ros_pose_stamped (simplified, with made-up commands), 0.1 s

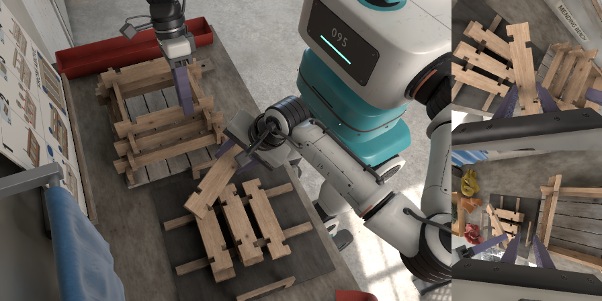R 464 -110 1056, 6 38 -92, -15 -91 -38, 34. L 427 34 983, 21 -37 -91, 45 -79 42, 49. Base. Camera 658 411 1709, -27 -47 -84, -87 49 1
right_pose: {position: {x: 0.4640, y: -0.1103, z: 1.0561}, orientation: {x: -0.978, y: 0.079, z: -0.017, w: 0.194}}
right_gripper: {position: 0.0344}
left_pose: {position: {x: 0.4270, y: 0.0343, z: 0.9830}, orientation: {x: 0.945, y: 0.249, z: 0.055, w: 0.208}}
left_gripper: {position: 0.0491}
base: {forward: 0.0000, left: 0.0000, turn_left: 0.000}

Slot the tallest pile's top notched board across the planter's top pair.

right_pose: {position: {x: 0.4487, y: -0.0919, z: 1.0632}, orientation: {x: -0.959, y: 0.077, z: -0.024, w: 0.270}}
left_pose: {position: {x: 0.4186, y: 0.0180, z: 1.0034}, orientation: {x: 0.952, y: 0.137, z: 0.040, w: 0.269}}
left_gripper: {position: 0.0393}
base: {forward: -0.0002, left: 0.0000, turn_left: 0.000}
